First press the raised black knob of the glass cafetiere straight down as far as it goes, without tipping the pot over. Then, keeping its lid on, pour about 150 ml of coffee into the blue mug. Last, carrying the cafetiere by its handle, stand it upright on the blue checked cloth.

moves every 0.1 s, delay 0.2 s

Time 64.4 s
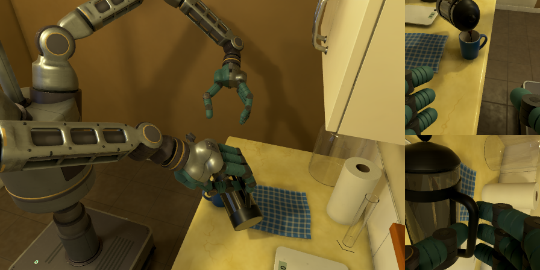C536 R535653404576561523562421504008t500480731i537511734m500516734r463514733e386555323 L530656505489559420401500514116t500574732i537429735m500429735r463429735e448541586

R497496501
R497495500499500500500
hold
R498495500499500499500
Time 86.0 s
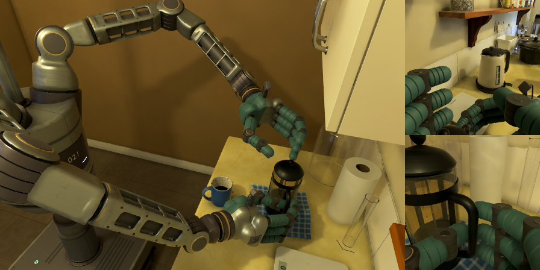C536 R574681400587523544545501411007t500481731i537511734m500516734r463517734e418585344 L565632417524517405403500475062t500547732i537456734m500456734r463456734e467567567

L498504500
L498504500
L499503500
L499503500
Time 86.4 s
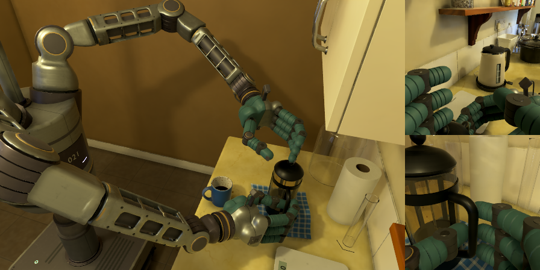C536 R574681400587523544545501411007t500481731i537511734m500516734r463517734e418585344 L565634417524517405403500475062t500547732i537456734m500456734r463456734e467570567

hold
Rt500516493 L498501500
hold
R499497501501500500500
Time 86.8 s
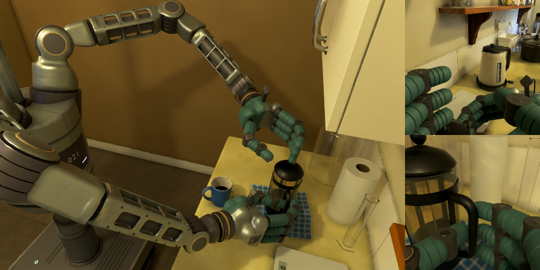C536 R574681400587523544545501411007t500481731i537511734m500516734r463517734e418585344 L566635417525517405403501475062t500547732i537456734m500456734r463456734e468571567

hold
hold
L498502500
L498503500
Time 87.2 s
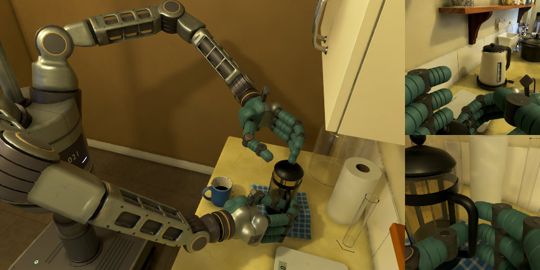C536 R574681400587523544545501411007t500481731i537511734m500516734r463517734e418585344 L565636417525517405403501475062t500547732i537456734m500456734r463456734e467571567

L499505500
L499506500r500501500
Lr500501501
hold
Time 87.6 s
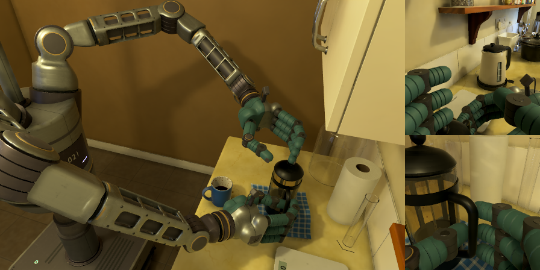C536 R574681400587523544545501411007t500481731i537511734m500516734r463517734e418585344 L565636417525517405403502475062t500547732i537456734m500456734r463456734e468571567

Lr500500501
hold
hold
L498506500r500499500
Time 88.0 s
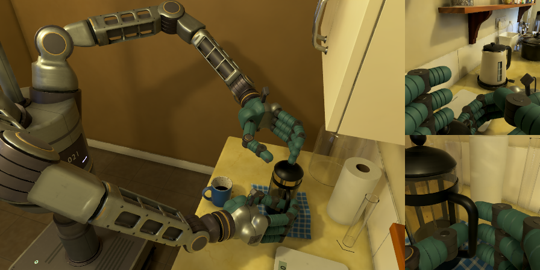C536 R574681400587523544545501411007t500481731i537511734m500516734r463517734e419585344 L565636417525517405403502475062t500547732i537456734m500456734r463457735e468572567

L498508500
L498510500
L499510500
L499509501
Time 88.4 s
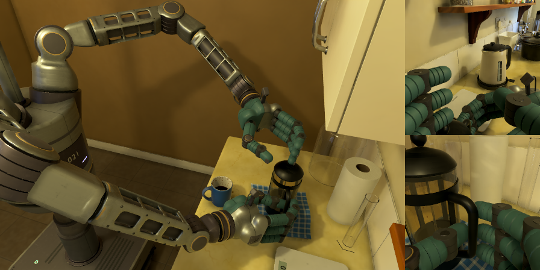C536 R574681400587523544545501411007t500481731i537511734m500516734r463517734e419585344 L565637417525517405403503475062t500547732i537456734m500456734r463456734e468572567

hold
hold
hold
Lr500499501
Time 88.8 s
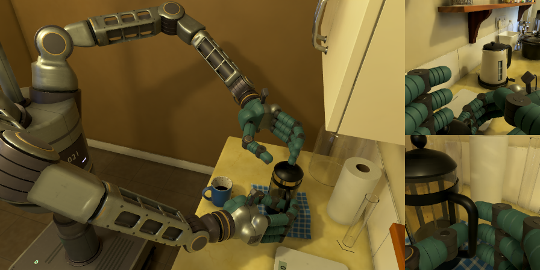C536 R574681400587523544545501411007t500481731i537511734m500516734r463517734e419585344 L565637417525517405403503475062t500547732i537456734m500456734r463456734e468573567

R499498500499500500500t500508497i500499500m500494498r500494498
Rt500499500i500499500m500499500r500499500 L498507500
Ri500501500m500501500r500501500 L499506500
Rt500498500i500502500m500502500r500502500 L499505500
